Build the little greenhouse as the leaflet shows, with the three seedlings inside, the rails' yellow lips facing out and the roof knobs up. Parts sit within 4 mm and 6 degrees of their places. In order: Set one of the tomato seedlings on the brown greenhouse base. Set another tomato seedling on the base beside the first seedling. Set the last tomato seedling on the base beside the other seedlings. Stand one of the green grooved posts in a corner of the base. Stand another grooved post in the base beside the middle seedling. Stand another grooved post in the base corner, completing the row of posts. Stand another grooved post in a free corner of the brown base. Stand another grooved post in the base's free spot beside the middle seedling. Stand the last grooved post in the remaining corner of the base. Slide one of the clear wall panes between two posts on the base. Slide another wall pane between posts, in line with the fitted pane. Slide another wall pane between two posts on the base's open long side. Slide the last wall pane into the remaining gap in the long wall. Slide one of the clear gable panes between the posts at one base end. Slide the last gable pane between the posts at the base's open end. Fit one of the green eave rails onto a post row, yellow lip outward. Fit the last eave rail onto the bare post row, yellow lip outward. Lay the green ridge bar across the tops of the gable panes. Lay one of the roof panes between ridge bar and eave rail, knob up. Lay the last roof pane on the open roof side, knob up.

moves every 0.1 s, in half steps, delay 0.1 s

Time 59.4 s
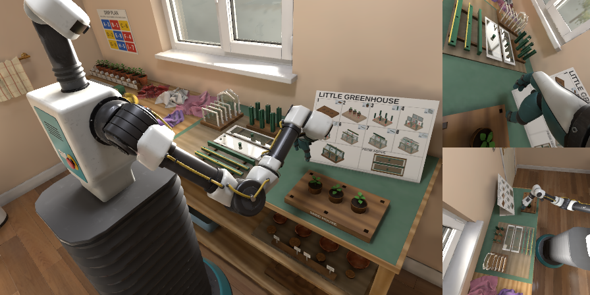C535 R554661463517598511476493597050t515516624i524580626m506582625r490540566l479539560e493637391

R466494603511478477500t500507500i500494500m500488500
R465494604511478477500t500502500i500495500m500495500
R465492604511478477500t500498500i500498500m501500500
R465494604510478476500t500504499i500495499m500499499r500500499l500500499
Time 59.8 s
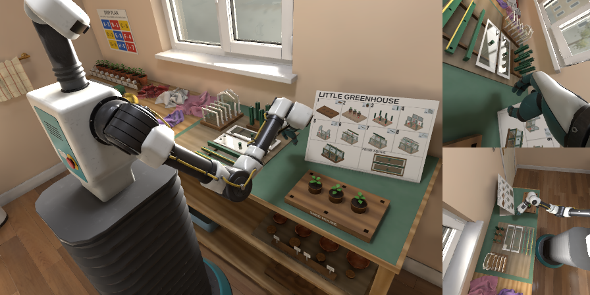C535 R549661483529593521461491592032t515524624i524571626m506571625r490540566l479539560e487640405

R468494603510478474500t500499500i500499500m500499500l501500500
R467494605512476475500t500504500i500498500m500498500l500500499
R468494603511478477500t501507498i500497499m500496499r500500497l500500498
R466494603511478477500t500502500i500499500m500499500r499500500l500500501
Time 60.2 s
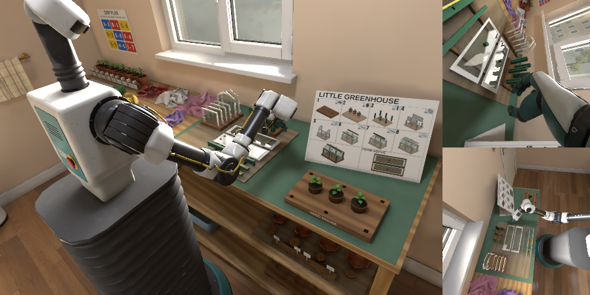C535 R542660506541585534444493583030t515524624i524568625m506570625r490540566l479539559e479639423

R466496601511478477500t500498500i500502500r500500501l500500501
R469496595511480477500t499496501m500501501
R475494578509484482500
R481494559506486485500
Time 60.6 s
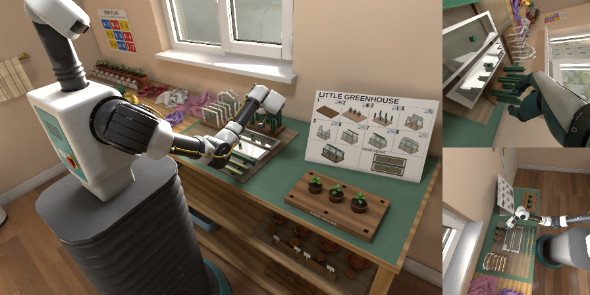C535 R536659531548573549430498571029t515526624i524568625m506569625r490540566l478539559e474631439

R488496530
R492496510
hold
R498496499
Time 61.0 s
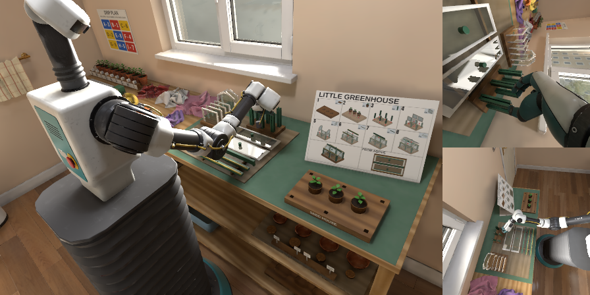C535 R534659537549570552427500568029t515525624i524569625m506569625r490540566l478539559e473629442

hold
R500498500
R507506505501498498500
R513518511501496498500
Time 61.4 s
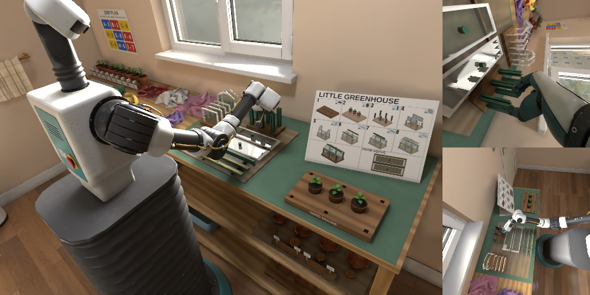C535 R534659537549570553427500568029t515525624i524569625m506569625r490540566l478539559e474628442

R517524517
R515524521
R512518518
R508512512
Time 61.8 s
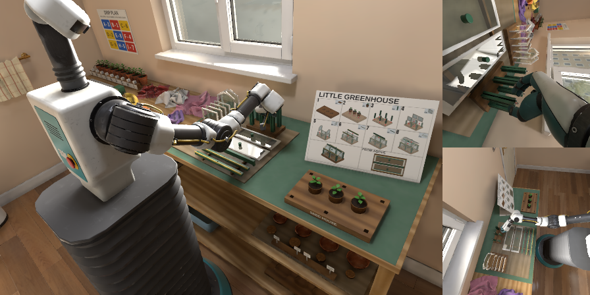C535 R538664540548569554426500567029t515525624i524569625m506569625r490540566l478539559e478622445

R502504505
hold
hold
Rt500505500i500496500m500495500
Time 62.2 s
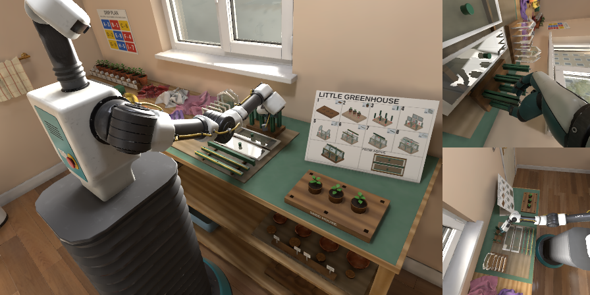C535 R539667542548569554426500567029t515525624i524569625m506569625r490540566l478539559e480617447

hold
Rt500505500i500496500m500495500
Rt500504500i500496500m500495500
Rt500503500i500496500m500495500
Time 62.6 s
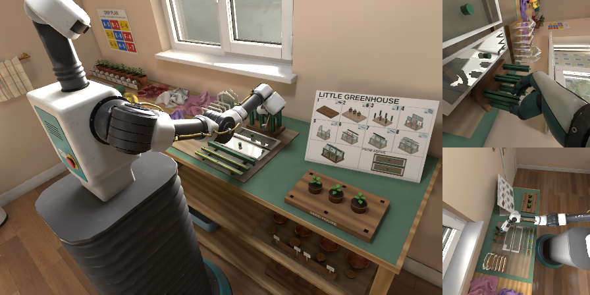C535 R539667542548569554426500567019t515530624i524564625m506564625r490540566l478539559e480617447

Rt500503500i500496500m500495500
Rt500499500i500495500m500500499
Rt500502499i500499500m500498499
Rt501508498i500499499m500497498r500500499l501500499
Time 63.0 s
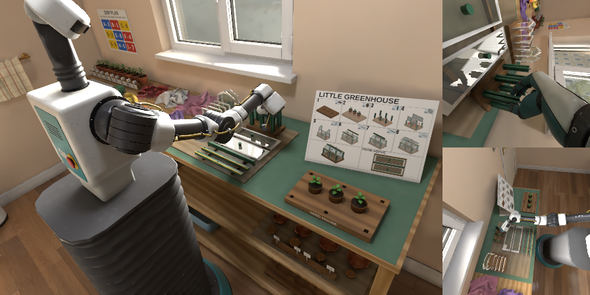C535 R539667542548569554426500567016t515530625i524560626m507561625r490540566l478539559e480617447

Rt501513496i499498498m499494498r500500497l501500497
Rt501513497i499496499
Rt501511497i499495499r500500497l501500497
Rm500493497r500500497l501500497
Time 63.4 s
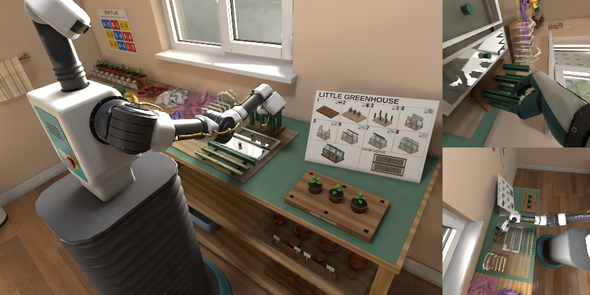C535 R539667542548569554426500567014t515533624i524562625m506561625r490540563l479539557e480617447

Ri499494498r500500497
Rr500500497l500500498
hold
Rm500494498r500501497l500501498
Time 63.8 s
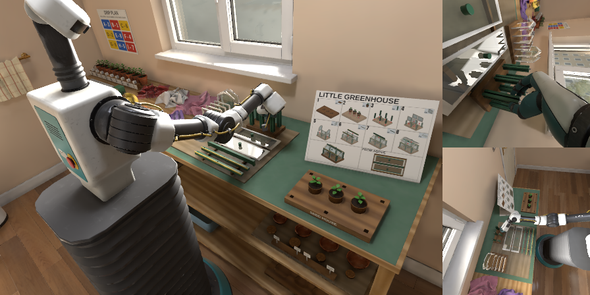C535 R539667542548569554426500567014t515532624i523561625m507560625r491540558l479540553e480617447

hold
hold
Rt500511497r499501499l500501499
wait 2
R497478497i499495499r500501499l500501499
R498460493
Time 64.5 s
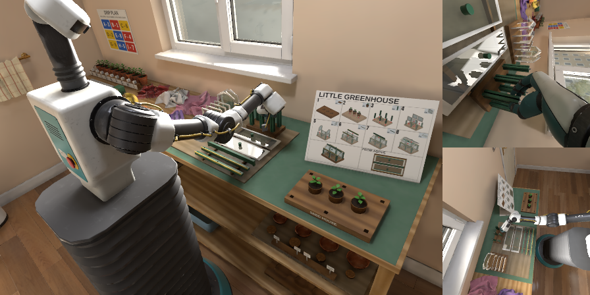C535 R539666542548569553426500567014t515532624i523561625m507560625r490541557l479541551e480617446

R503452475500506500500
R508456452500514500500
R515472424500524500500
R522486407500530500500
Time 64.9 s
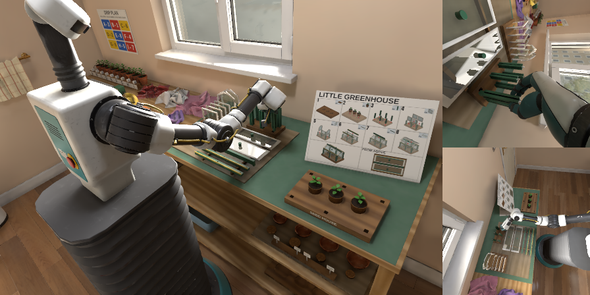C535 R541659537551569551429500570014t515532624i523561626m507560625r490542556l478542551e477625442

R525496398500532500500
R528496397500532500500
R527496399500532500500
R527494399500534500500
